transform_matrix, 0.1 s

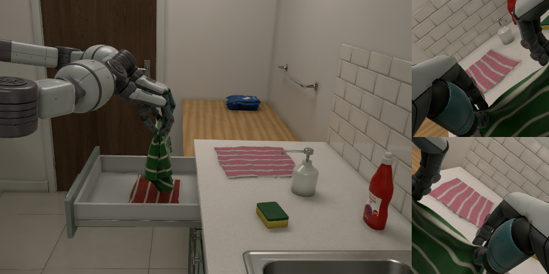R 778 -113 1069, 20 -1 -98, 98 -2 20, 0, tips 22 49 151, 30 69 153, 6 71 153. L 807 49 1071, 20 -7 -98, -92 32 -21, 1, tips 22 -49 152, 30 -69 154, 6 -72 154. Base. Camera 635 -1399 1503, 22 92 -33, 97 -22 5
right matrix: 0.022 0.979 0.203 0.778 1.000 -0.021 -0.008 -0.113 -0.004 0.203 -0.979 1.069; gripper: 0.000; thumb: 0.022 0.049 0.151; index: 0.030 0.069 0.153; middle: 0.006 0.071 0.153
left matrix: -0.329 -0.923 0.198 0.807 -0.944 0.320 -0.074 0.049 0.005 -0.211 -0.977 1.071; gripper: 0.001; thumb: 0.022 -0.049 0.152; index: 0.030 -0.069 0.154; middle: 0.006 -0.072 0.154
base: 0.000 0.000 0.000

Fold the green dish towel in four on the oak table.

right matrix: 0.022 0.971 0.237 0.796 1.000 -0.020 -0.009 -0.117 -0.004 0.237 -0.971 1.056; thumb: 0.022 0.054 0.149; index: 0.030 0.066 0.152; middle: 0.006 0.070 0.152
left matrix: -0.328 -0.916 0.230 0.825 -0.945 0.317 -0.083 0.046 0.003 -0.244 -0.970 1.058; gripper: 0.000; thumb: 0.022 -0.055 0.150; index: 0.029 -0.065 0.151; middle: 0.006 -0.070 0.153
